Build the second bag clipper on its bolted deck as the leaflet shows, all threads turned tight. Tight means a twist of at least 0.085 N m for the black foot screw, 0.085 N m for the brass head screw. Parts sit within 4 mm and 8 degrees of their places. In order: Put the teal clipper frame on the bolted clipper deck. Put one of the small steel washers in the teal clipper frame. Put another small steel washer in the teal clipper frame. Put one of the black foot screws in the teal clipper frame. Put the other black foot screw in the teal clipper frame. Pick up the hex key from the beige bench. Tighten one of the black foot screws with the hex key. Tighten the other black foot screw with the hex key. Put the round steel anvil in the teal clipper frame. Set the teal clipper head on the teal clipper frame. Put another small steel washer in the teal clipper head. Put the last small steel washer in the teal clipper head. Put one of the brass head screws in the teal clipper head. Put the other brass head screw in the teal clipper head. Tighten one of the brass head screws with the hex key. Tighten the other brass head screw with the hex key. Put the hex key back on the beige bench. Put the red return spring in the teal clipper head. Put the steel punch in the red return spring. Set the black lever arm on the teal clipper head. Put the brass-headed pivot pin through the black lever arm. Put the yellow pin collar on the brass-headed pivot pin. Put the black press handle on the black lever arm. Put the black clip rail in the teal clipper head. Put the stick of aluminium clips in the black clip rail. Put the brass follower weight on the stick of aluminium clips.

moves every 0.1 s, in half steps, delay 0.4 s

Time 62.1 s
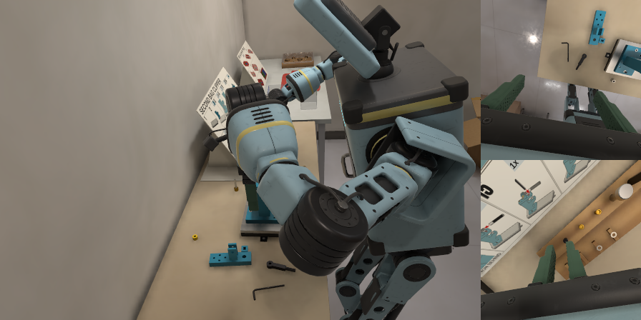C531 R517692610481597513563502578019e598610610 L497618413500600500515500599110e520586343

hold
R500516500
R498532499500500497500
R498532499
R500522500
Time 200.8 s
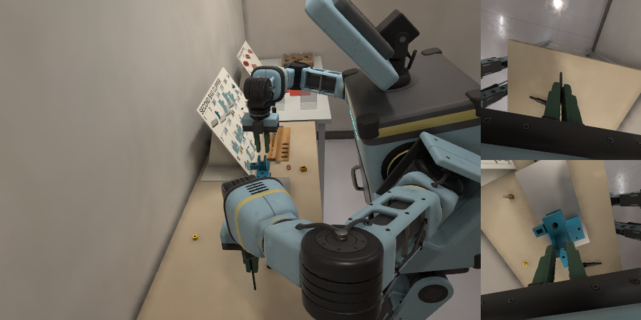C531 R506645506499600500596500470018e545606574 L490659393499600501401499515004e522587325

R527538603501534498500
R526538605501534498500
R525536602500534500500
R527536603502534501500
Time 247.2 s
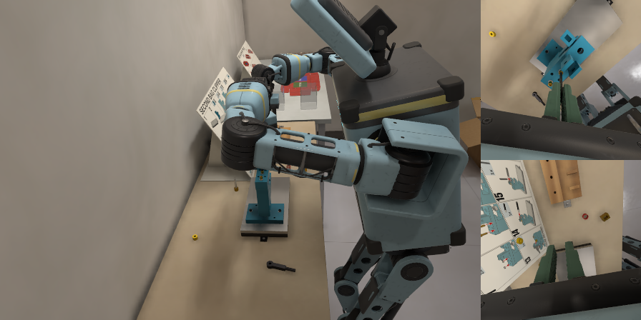C531 R513658580499600499599501484016e584607611 L502642497500600501594500535004e493590421

L500500500500396500500e504480498
L500500500500396500500
L500500500500396500500
L500500500501396498500
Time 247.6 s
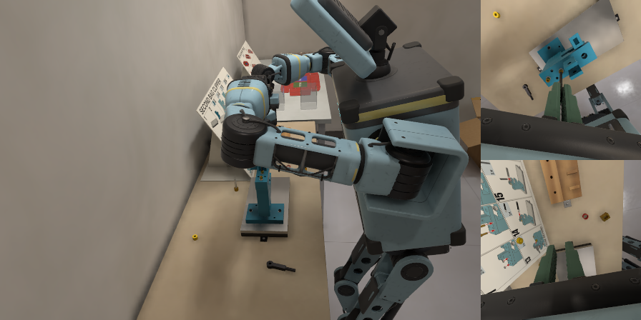C531 R513658580499600500599501484016e584607611 L502641497500600501576499565004e493589420

L500500500501396498500e505478496
L500500500500396500500
L500498500500398500500
L500500500500396500500
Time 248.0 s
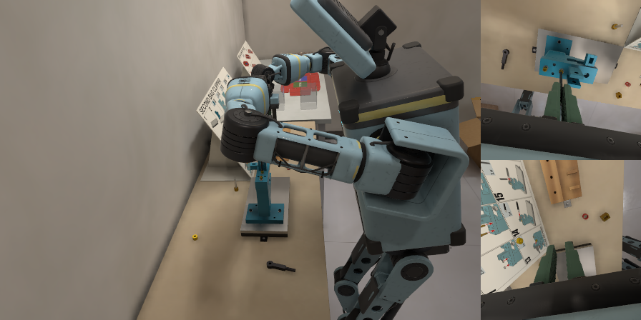C531 R513658580499600499599501484016e584607611 L502641497500600502508498600004e494585420

L500500500500396500500
L500500500500396500500e510474500
L500498500500398500500
L500500500500396500500
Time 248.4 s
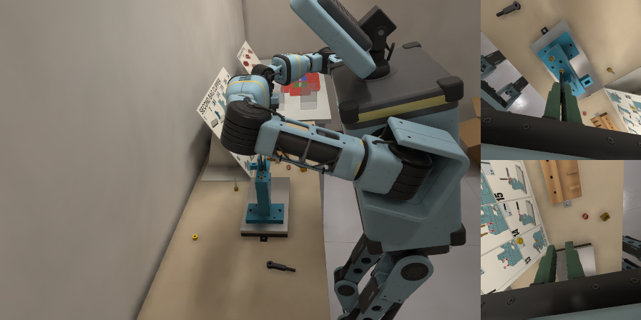C531 R513658580499600499599501484016e584607611 L502640497500600503437498577004e495580420

L500502500500396500500
L500500500500396500500e516466502
L500498500500396500500
L500498500500396500500
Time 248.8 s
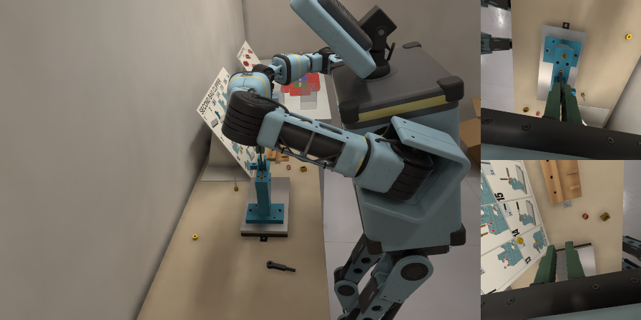C531 R513658580499600499599501484016e584607611 L502640497499600503401499511004e497575420

L500500500500396500500
L500500500500396500500
L500500500500396500500
L500500500500396500500
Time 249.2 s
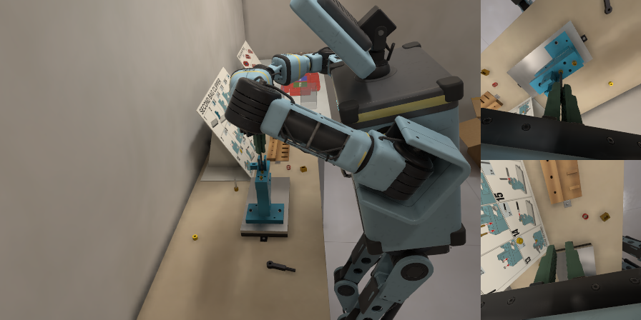C531 R513658580499600499599501484016e584607611 L502640498498600503421500438004e500569421

L500500500500396500500e528466516
L500500500500396500500
L500498500500398500500
L500500500500410500500
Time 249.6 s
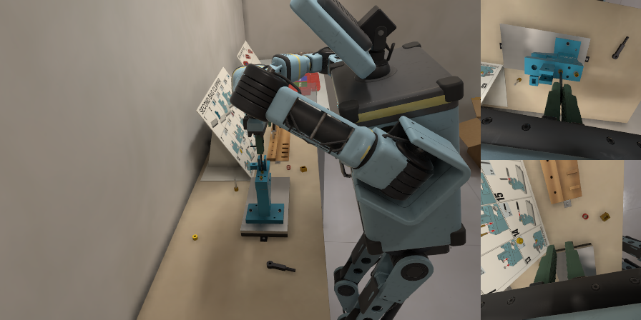C531 R513658580499600499599501484016e584607611 L502641497498600502477501403004e504563423

L500500500500426500500
L498504499500456500500
L500508500
L500508500500498500500
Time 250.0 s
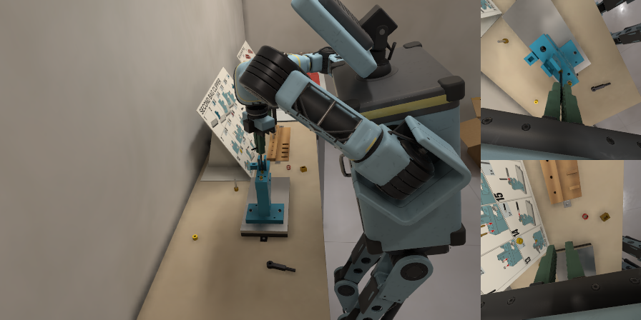C531 R513658580499600499599501484016e584607611 L502641497498600501552502415004e510556426

L500508500
hold
hold
L500502500500544500500
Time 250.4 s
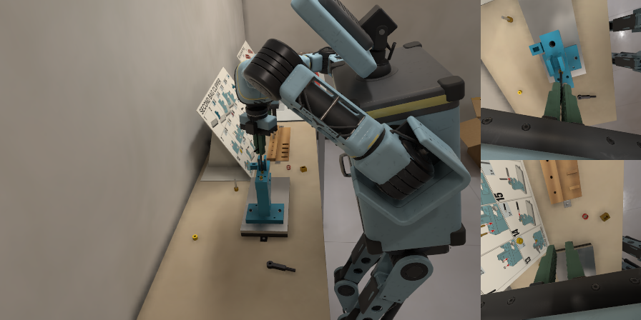C531 R513658580499600499599501484016e584607611 L502641498498600501578502438004e513554428

L500502500500588500500
L500502500500606500500
L500502500500606500500
L500502500500606500500
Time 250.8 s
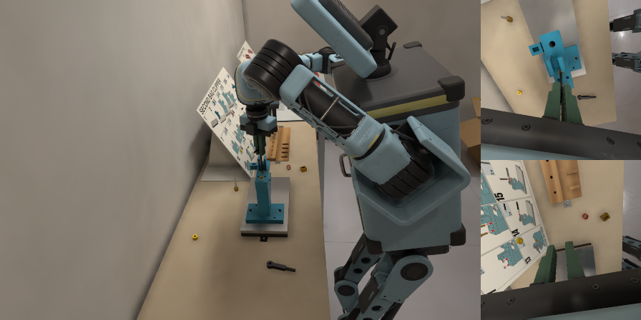C531 R513658580499600499599501484016e584607611 L502642498498600501576502435004e513554428

L500502500500606500500
L500502500500606497500
L500502500500606497500e479532491
L500502500500604500500
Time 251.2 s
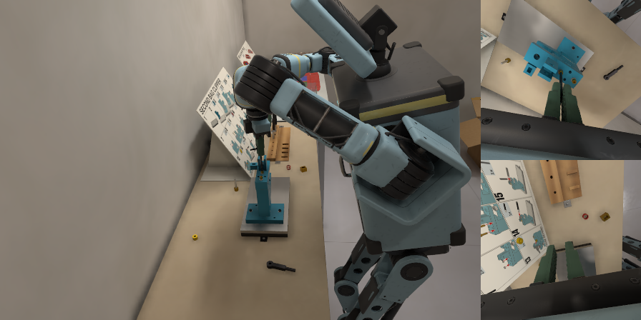C531 R513658580499600499599501484016e584607611 L502642498497600501520502402004e507560425

L501502498500604500500
L500502500500606500500
L500502500501604498500e485528494
L500502500501604498500
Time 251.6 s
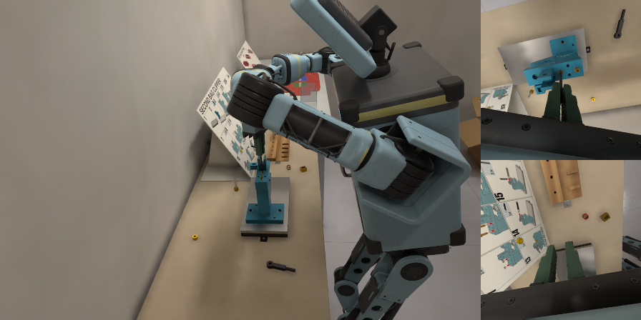C531 R513658580499600499599501484016e584607611 L502642498498600502437501422004e502567422

L501502498500606500500
L501502498500606500500
L500502500500604500500e491524498
L500502500500604500500
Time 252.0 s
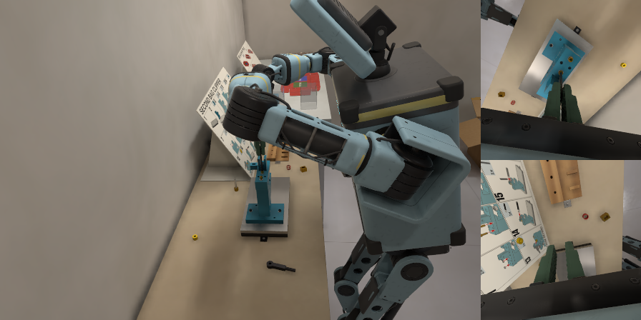C531 R513658580499600500599501484016e584607611 L502642498499600503402499479004e499573420

L500502500500604500500
L500502500498604499500
L500502500498604499500e495518504
L500502500500606500500
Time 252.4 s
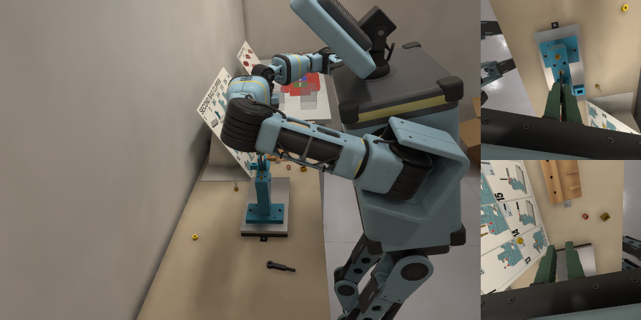C531 R513658580499600499599501484016e584607611 L502642497500600503416498554004e496579419

L501502498500606500500
L500502500500604500500
L500502500500604500500
L500502500500604500500e498512503
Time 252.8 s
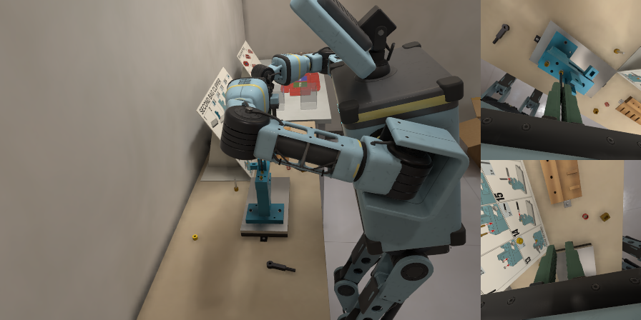C531 R513658580499600499599501484016e584607611 L502642497501600502488498599004e495583420

L500502500500602500500
L500502500498588499500
L500502500498568499500
L501496498500538500500
